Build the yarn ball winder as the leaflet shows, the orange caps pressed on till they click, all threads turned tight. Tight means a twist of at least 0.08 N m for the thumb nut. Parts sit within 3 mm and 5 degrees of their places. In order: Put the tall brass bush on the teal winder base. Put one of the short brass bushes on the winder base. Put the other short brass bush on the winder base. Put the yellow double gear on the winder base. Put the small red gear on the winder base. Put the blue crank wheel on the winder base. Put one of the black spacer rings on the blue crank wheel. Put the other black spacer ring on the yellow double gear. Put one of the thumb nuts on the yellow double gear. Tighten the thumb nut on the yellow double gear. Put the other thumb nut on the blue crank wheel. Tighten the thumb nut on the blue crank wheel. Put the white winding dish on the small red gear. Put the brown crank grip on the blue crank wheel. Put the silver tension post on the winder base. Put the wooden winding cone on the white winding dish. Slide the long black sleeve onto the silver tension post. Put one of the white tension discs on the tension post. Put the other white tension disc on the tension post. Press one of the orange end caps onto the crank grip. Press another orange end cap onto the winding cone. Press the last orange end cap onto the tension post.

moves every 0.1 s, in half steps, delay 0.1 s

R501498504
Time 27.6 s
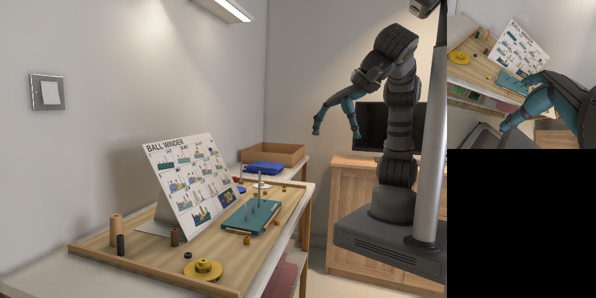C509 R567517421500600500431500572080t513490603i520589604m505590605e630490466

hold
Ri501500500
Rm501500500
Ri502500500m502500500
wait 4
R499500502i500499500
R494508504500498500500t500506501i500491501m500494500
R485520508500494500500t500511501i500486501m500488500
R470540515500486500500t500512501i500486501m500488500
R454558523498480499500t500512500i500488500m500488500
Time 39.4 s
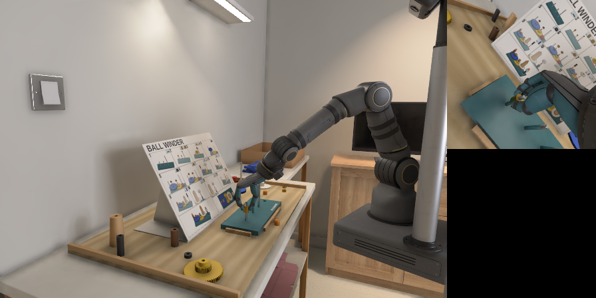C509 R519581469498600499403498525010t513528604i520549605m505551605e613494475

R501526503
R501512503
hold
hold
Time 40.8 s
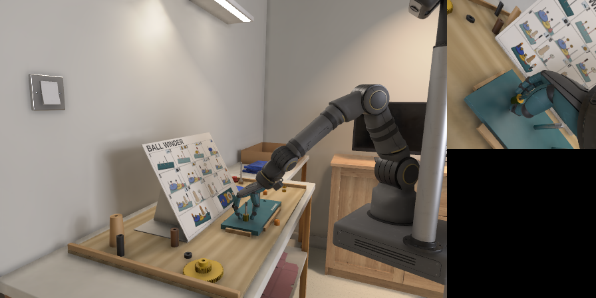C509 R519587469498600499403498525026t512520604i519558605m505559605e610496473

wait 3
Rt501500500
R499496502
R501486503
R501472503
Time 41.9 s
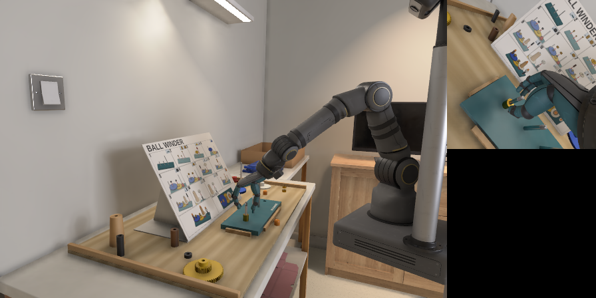C509 R519577469498600499403498525030t513518604i520561605m505561605e614494475

R501402517
R501398536
R504418575500490500500
R506446609500480500500
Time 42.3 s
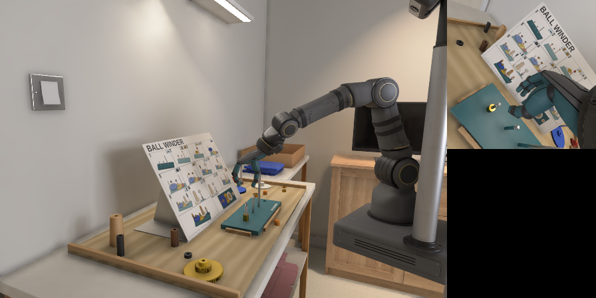C509 R519560473498600499403498525030t513518604i520561605m505561605e620491479

R506472635500476500500
R506484641501476498500
R507494644501476498500
R514498642500476500500
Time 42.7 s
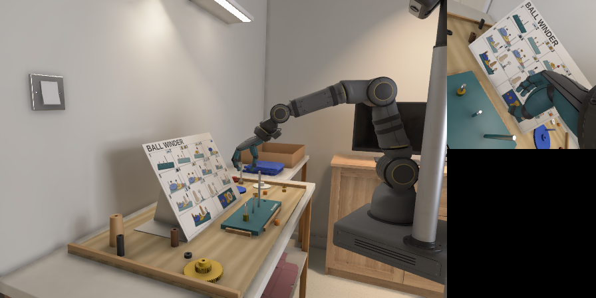C509 R520554497499600499401499511030t513518604i520561605m505561605e623490485

R526508637500476500500
R542518632502474501500
R559532621502474501500
R573544611502474501500
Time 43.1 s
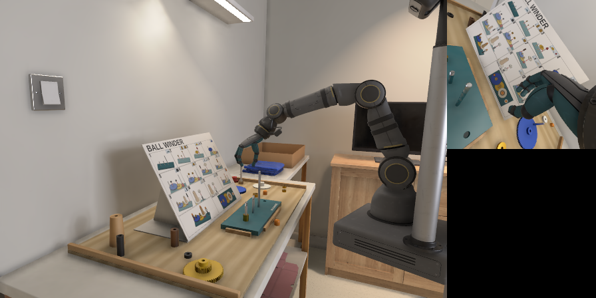C509 R525556522499600499400499495030t513518604i520561605m505561605e621492493

R584554596501476498500
R592562585501476498500e506506532
R596564579503476499500
R599566575503476499500
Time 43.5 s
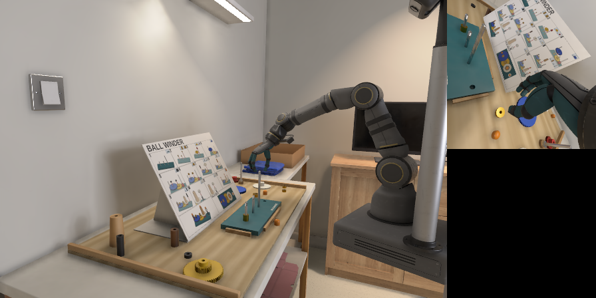C509 R541567539499600499402499479030t513518604i520561605m505561605e622493500

R599566575501478498500
R597564575501478498500
R588560570501480498500
R576552561500482500500
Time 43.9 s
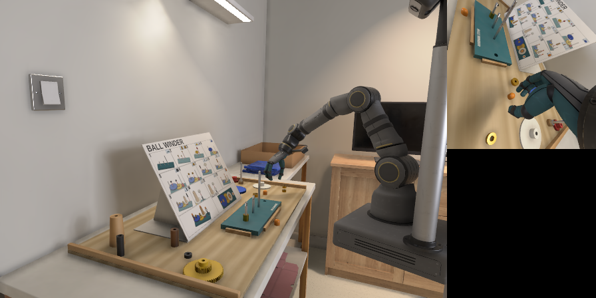C509 R559579553500600499406499465030t513518604i520561605m505561605e623496508

R557538544500486500500
R539524530500490500500
R520512515
hold
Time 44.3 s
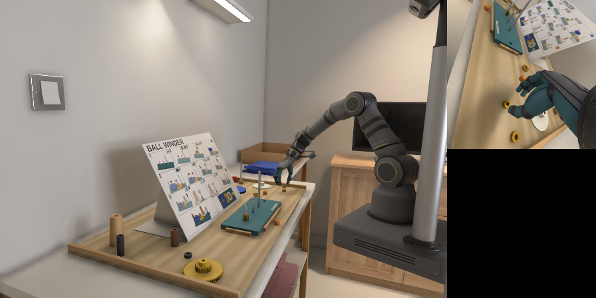C509 R569586561499600499410499457030t513518604i520561605m505561605e624500516

hold
hold
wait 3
R499510497
R497520495
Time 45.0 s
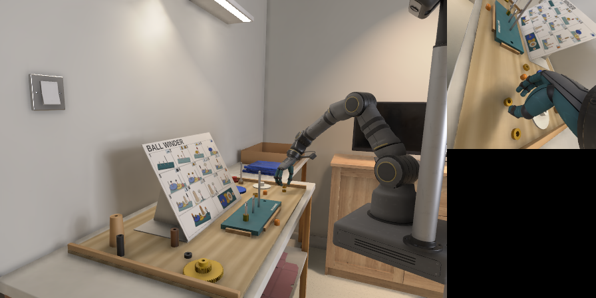C509 R569586562500600500410499457030t513518604i520561605m505561605e624500517

R497530495
R499530497
R500528500
R500522500
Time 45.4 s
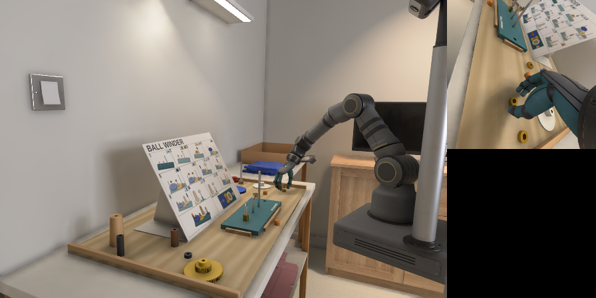C509 R569591561500600499410499457030t513518604i520561605m505561605e624501518

hold
hold
Rt500502500i500498500m500498500
R499500502t500504500i500496500m500496500
R499500502500500500500
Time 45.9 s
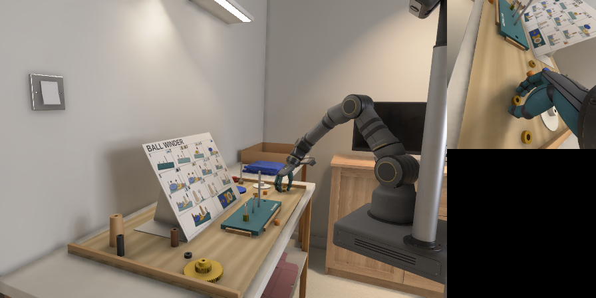C509 R569593561500600500410500457029t513518604i520560605m505560605e623502519

Rt500504500i500496500m500496500
Rt500504500i500496500m500496500
Rt500504500i500496500m500496500
Rt500505500i500496500m500496500
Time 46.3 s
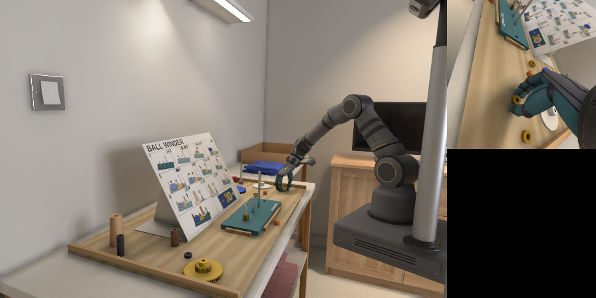C509 R569593561500600500410500457021t513521604i520555605m505555605e623502519

Rt500505500i500496500m500496500
Rt500505500i500496500m500496500
R500502500t500506499i500496500m500496500
Ri500496500m500496500
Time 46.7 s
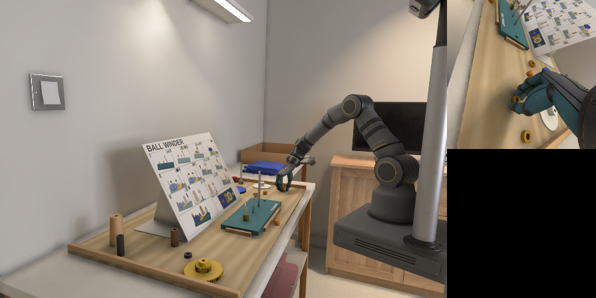C509 R569593561500600500410500457014t513524605i520551605m505550605e623502519

Rt500501499i500501500m500496500
Rt500505499i500499499m500500499
Rt500509498i499497499m500498499
Rt501513497i499494498m500497498
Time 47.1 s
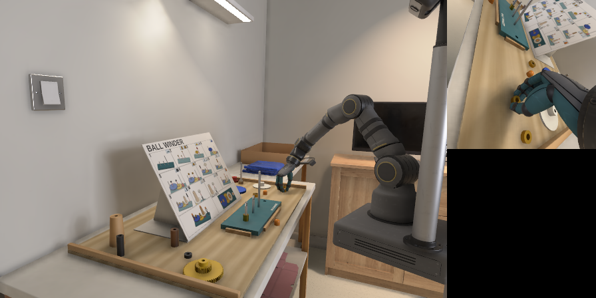C509 R569593561500600500410500457012t513524605i520550605m505549605e623502519

Rm500496498
Rm500495498
R500498500
R500488500
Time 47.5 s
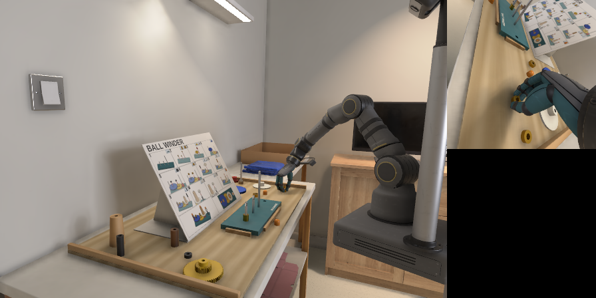C509 R569593561500600500410500457010t513526604i520549605m505549605e623502519

R498474499
R492448487500498500500
R480428470500492500500
R463422439500484500500
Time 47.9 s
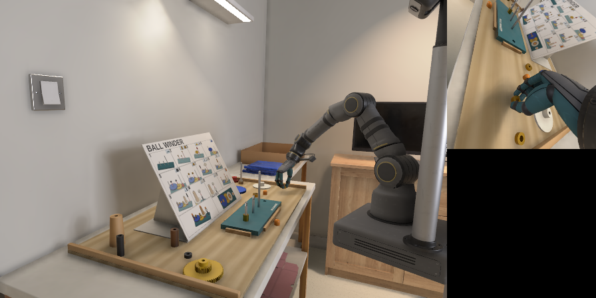C509 R568587559500600500410500457010t513526604i520549605m505549605e624500517

R448428415500478500500
R441434400500474500500
R438436395500474500500
R436436394498474499500
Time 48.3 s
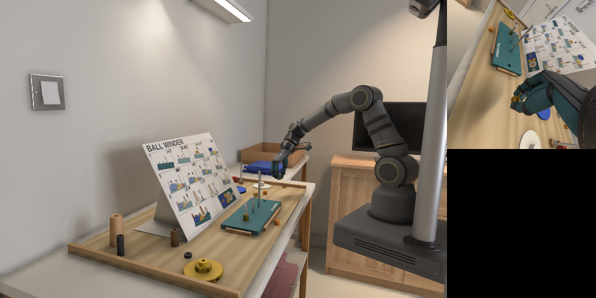C509 R559573544500600500417500444010t513526604i520549605m505549605e625495508

R436436394498474499500
R436436394497472501500
R438438395499474502500
R436438394499474502500
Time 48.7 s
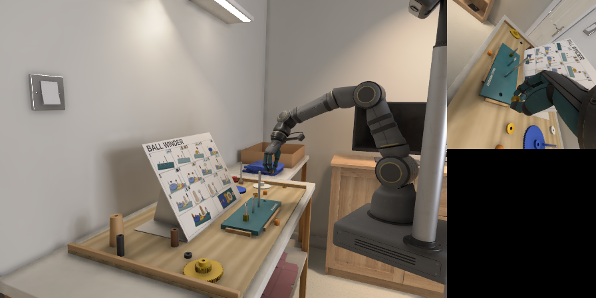C509 R547562524500600500428500431010t513526604i520549605m505549605e624492500

R438440397500474500500
R443450405498476499500
R453464421498480499500
R470492450499488502500
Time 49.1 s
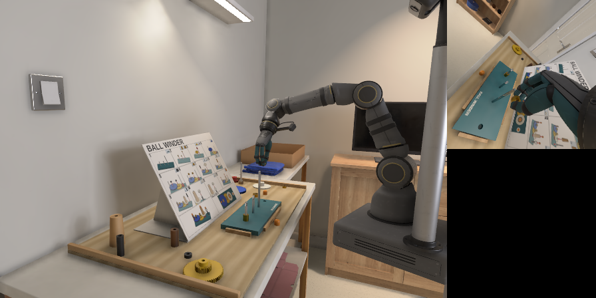C509 R536551505500600500440500420010t513526604i520549605m505549605e621493497

R486514478499494502500
R497518497
hold
hold
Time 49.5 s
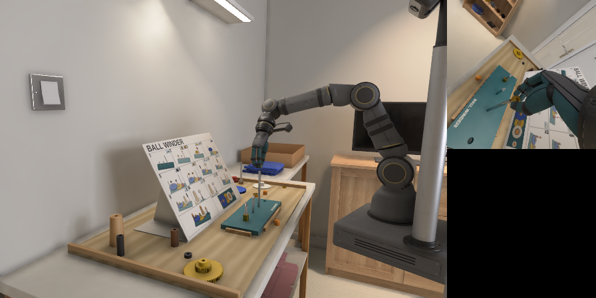C509 R533553500500600500443500418010t513526604i520549605m505549605e618494497

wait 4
R503500499
R505502497
R503506497
R502510501
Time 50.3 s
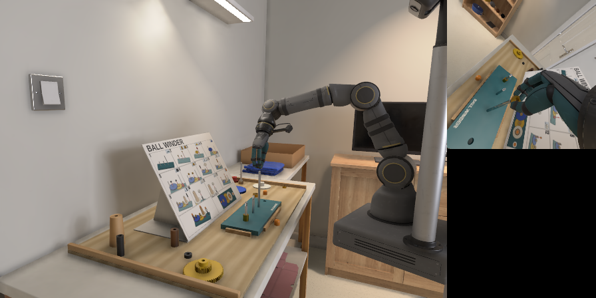C509 R533553500500600500443500418010t513526604i520549605m505549605e618493497

R502512501
R501510503
R499506502
R497504501
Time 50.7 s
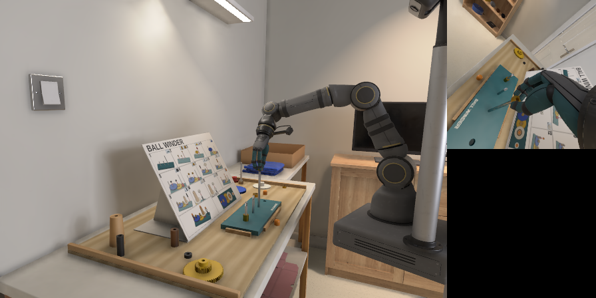C509 R533555500500600500443500418010t513526604i520549605m505549605e618493497

R498502499
R498502499
R500502500
R500504500
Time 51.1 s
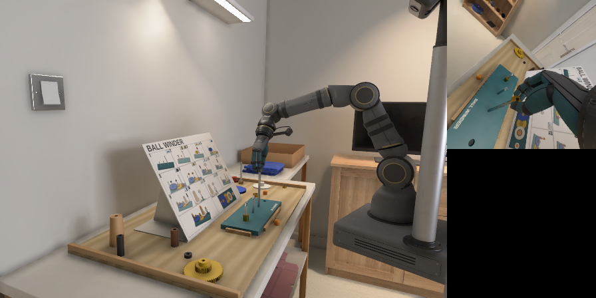C509 R533556499500600500443500418010t513526604i520549605m505549605e618494497

R502506501
R501508503
hold
hold
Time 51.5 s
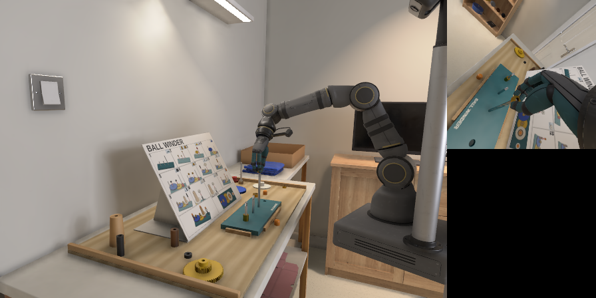C509 R533557499500600500443500418010t513526605i520549605m505548605e618494497

hold
R502508501
R502516501499500497500
R499526502493500489500
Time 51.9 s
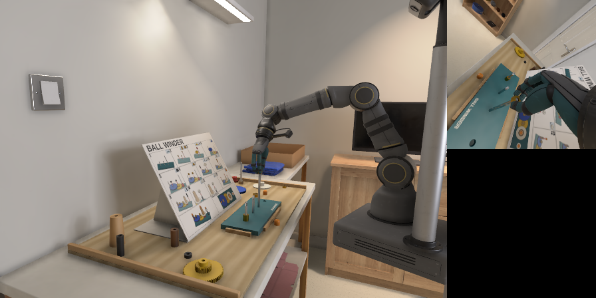C509 R533558499500600500443500418010t513526605i520549605m505548605e618494498

R497528503485500480500
R496532505480500472500
R496532505477500467500
R496534505477500467500
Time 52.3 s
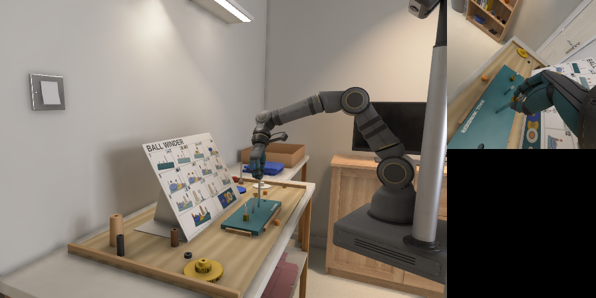C509 R533563500513599491443500418010t513526605i520549605m505549605e612498501

R497538503478500472500
R499546502485500482500
R499554502
R500558500
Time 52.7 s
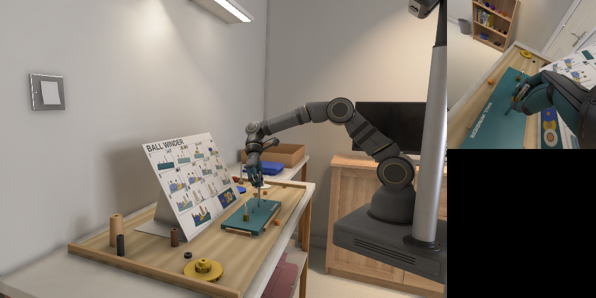C509 R533571500529593479443499418010t513526605i520549605m505549605e603506507

R502560501e485516501
R502560501
R502558501
R502546501
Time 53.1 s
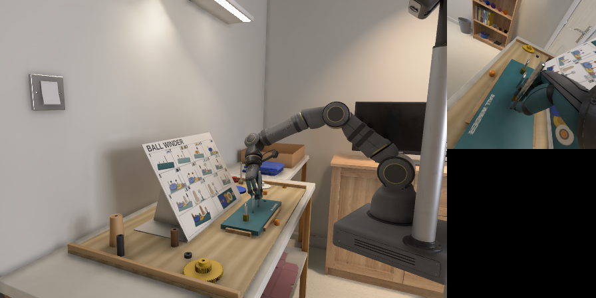C509 R533582500529593479443499418010t514526605i520549605m505548605e600510508

R500534500
R502518501
hold
hold
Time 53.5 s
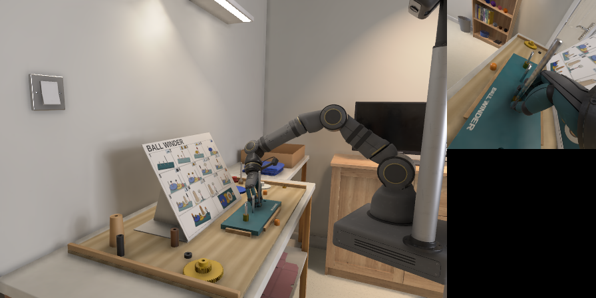C509 R533588500529593479443499418010t514526605i520549605m505548605e599512509

Rt500508498i499496499m500496498
R502500501501500498500t500503500i500499500m500499500
Rt500499500i500501500m500501500
Rt500499500
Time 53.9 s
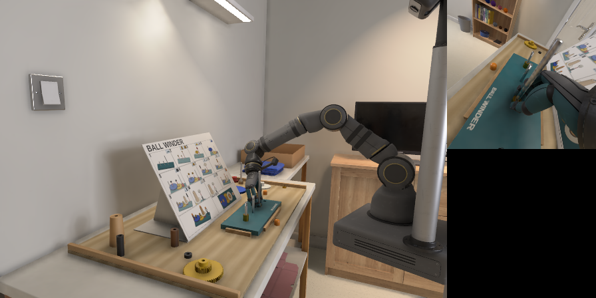C509 R533588500529593479443500418011t513525605i520549605m505548604e599512509

Rt500499499i500502499m500503500
Rt500498500i500503500
Rt500495500i500507500m500509501
Rt500493500i500508501m500512501
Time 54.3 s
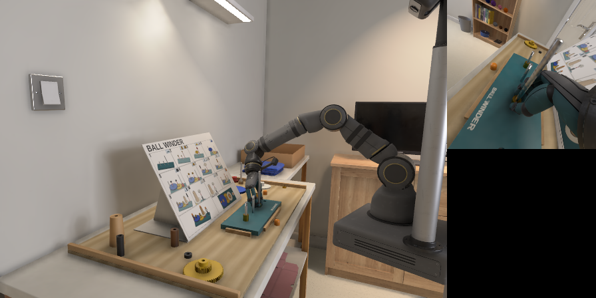C509 R533588500530593479443500418015t513523605i520552605m505550604e599512509

Rt500496500i500507500m500513501
Rm500511501
hold
hold
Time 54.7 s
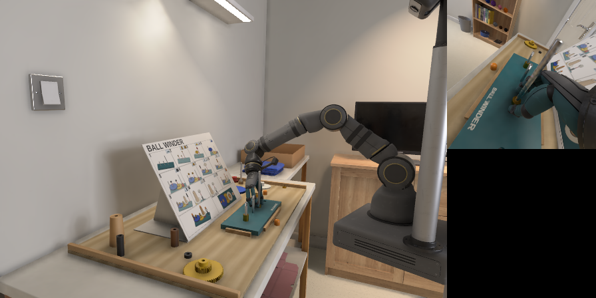C509 R533588500530593479443500418030t513518605i520560605m505563605e599512509

hold
Rm501502501
R499500502m501501501
R494492504m500500502
R486480510m500499501
R477462518m500497500
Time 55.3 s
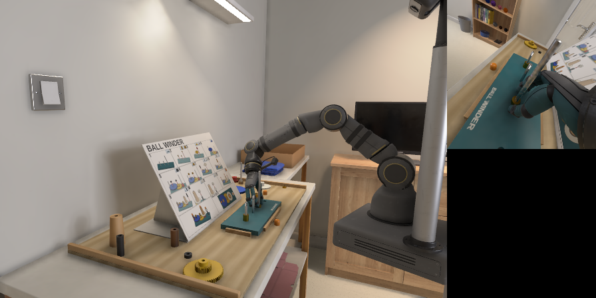C509 R533588500530593479443500418031t513518605i520560605m506565606e598513509

R474450527501502503500m500496499
R484450535505516504500
R500454544510534508500
R519456557515554511500
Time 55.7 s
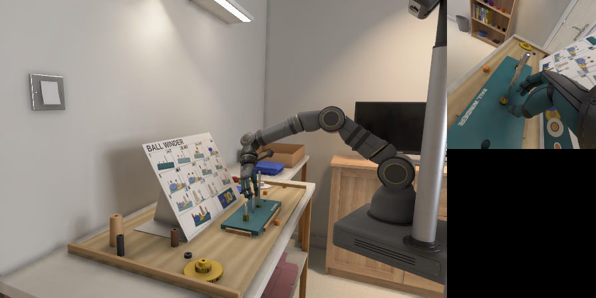C509 R528580504528594480441500420030t513518605i520560605m506561605e598513509

R532458570518568515500
R545464580522576516500
R554476590522576516500
R566492600520562511500
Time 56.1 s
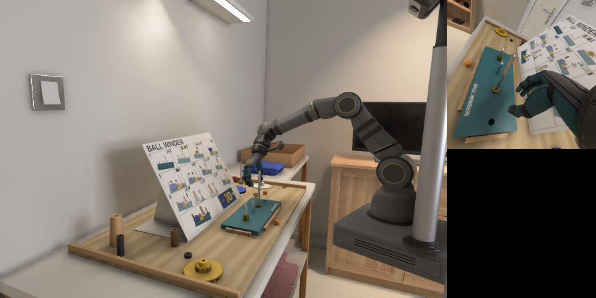C509 R532573516512598482414501449029t513518605i520560605m506560605e612500505

R573506611515546505500
R576520614510532501500
R578528613508524501500
R579534611508522501500
